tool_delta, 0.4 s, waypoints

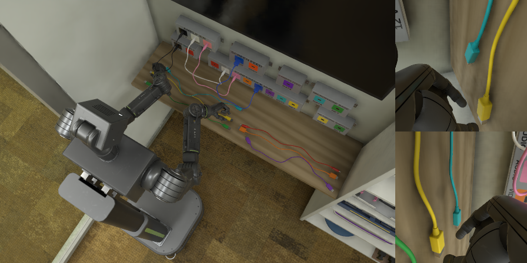R 24 1609 651, 67 65 -35, 46 0 89, 14, tips 13 21 104, 13 58 105, 6 37 62, -8 34 55, -18 33 50. L -341 1610 908, -68 65 34, -45 -1 -89, 14, tips 13 -21 104, 13 -58 105, 6 -37 62, -9 -34 56, -18 -33 50. Base. Camera 2504, -7 94 34, 100 7 0

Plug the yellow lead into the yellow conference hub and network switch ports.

R519503519504500503497t500503500i500497500m500500500r500500500l499500499 L520498517496500497495t500496500i500504500m500501500r500500500l500500500 B500500500
